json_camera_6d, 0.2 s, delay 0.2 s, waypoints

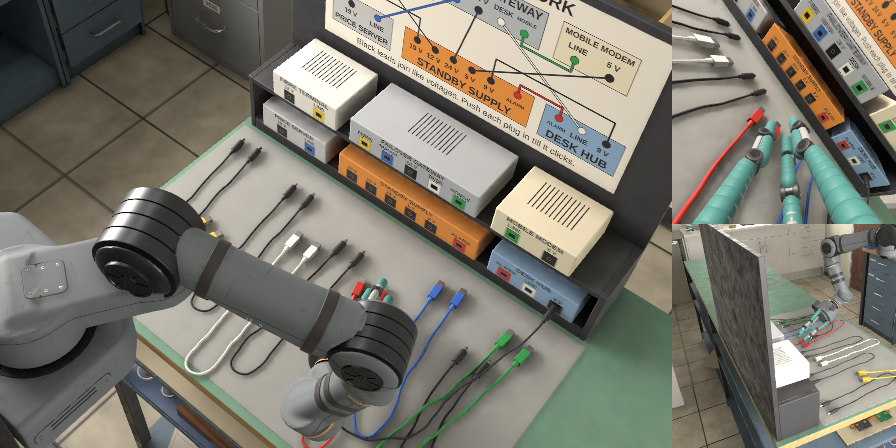R 72 119 1444, 35 -48 81, 17 -82 -55, 25. Base. Camera 1257, 4 -60 -80
{"arm": {"position": [0.072, 0.119, 1.444], "rotation": [-0.922, -0.328, 0.206, 0.166, -0.815, -0.555], "gripper": 0.025}, "base": [0.000, 0.000, 0.000]}

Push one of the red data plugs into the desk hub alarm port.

{"arm": {"position": [0.074, 0.126, 1.461], "rotation": [-0.917, -0.338, 0.214, 0.170, -0.814, -0.555], "gripper": 0.025}, "base": [0.000, 0.000, 0.000]}
